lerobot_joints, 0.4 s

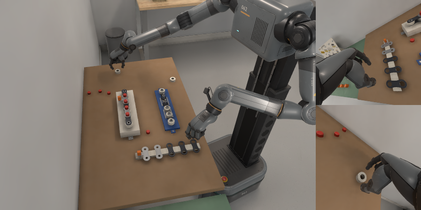R joints 25 45 -17 43 47 -34 8, 598 -605 45, -1 -1 -100, 94 -35 -1, 31, tips 17 14 123, 26 78 125, 6 44 75, -13 40 66. L joints 3 38 -34 120 2 -76 56, 500 195 157, 0 0 -100, -99 -16 0, 27, tips 17 -16 123, 26 -76 125, 6 -44 74, -13 -40 66. Torso joints 844. Base. Camera 942 764 1012, -30 -66 -69, -90 43 -2
{"right_j1.pos": 25.2, "right_j2.pos": 44.7, "right_j3.pos": -17.1, "right_j4.pos": 43.0, "right_j5.pos": 46.9, "right_j6.pos": -34.4, "right_j7.pos": 7.5, "right_grip.pos": 32, "right_thumb_x.pos": 17.1, "right_thumb_y.pos": 14.1, "right_thumb_z.pos": 123.4, "right_index_x.pos": 26.4, "right_index_y.pos": 78.3, "right_index_z.pos": 124.9, "right_middle_x.pos": 5.6, "right_middle_y.pos": 44.0, "right_middle_z.pos": 75.0, "right_ring_x.pos": -13.1, "right_ring_y.pos": 40.3, "right_ring_z.pos": 66.3, "left_j1.pos": 2.5, "left_j2.pos": 37.6, "left_j3.pos": -34.5, "left_j4.pos": 120.5, "left_j5.pos": 1.7, "left_j6.pos": -76.1, "left_j7.pos": 56.0, "left_grip.pos": 28, "left_thumb_x.pos": 17.0, "left_thumb_y.pos": -16.3, "left_thumb_z.pos": 123.5, "left_index_x.pos": 26.2, "left_index_y.pos": -76.2, "left_index_z.pos": 124.9, "left_middle_x.pos": 5.6, "left_middle_y.pos": -44.0, "left_middle_z.pos": 74.4, "left_ring_x.pos": -13.1, "left_ring_y.pos": -40.3, "left_ring_z.pos": 66.3, "t1.pos": 844.4, "forward.pos": 0.0, "left.pos": 0.0, "turn_left.pos": 0.0}

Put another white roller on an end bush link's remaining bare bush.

{"right_j1.pos": 25.1, "right_j2.pos": 44.7, "right_j3.pos": -17.0, "right_j4.pos": 43.1, "right_j5.pos": 46.7, "right_j6.pos": -34.3, "right_j7.pos": 7.7, "right_grip.pos": 32, "right_thumb_x.pos": 17.2, "right_thumb_y.pos": 14.1, "right_thumb_z.pos": 123.4, "right_index_x.pos": 26.0, "right_index_y.pos": 78.5, "right_index_z.pos": 124.9, "right_middle_x.pos": 5.6, "right_middle_y.pos": 44.0, "right_middle_z.pos": 75.1, "right_ring_x.pos": -13.3, "right_ring_y.pos": 39.9, "right_ring_z.pos": 66.1, "left_j1.pos": 2.4, "left_j2.pos": 37.7, "left_j3.pos": -33.8, "left_j4.pos": 119.9, "left_j5.pos": 1.9, "left_j6.pos": -75.6, "left_j7.pos": 56.2, "left_grip.pos": 28, "left_thumb_x.pos": 17.2, "left_thumb_y.pos": -15.7, "left_thumb_z.pos": 123.5, "left_index_x.pos": 26.7, "left_index_y.pos": -76.2, "left_index_z.pos": 124.9, "left_middle_x.pos": 5.6, "left_middle_y.pos": -44.1, "left_middle_z.pos": 74.3, "left_ring_x.pos": -13.3, "left_ring_y.pos": -39.9, "left_ring_z.pos": 66.0, "t1.pos": 844.4, "forward.pos": -0.1, "left.pos": 0.0, "turn_left.pos": 0.0}
